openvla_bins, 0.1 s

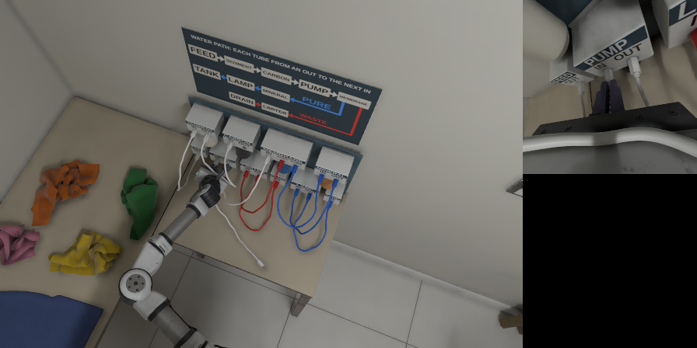R -179 -23 1599, -2 -43 90, 86 46 23, 4. Base. Camera 1535, -1 -40 -91

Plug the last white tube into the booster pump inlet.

125 133 126 128 128 128 0 128 128 128
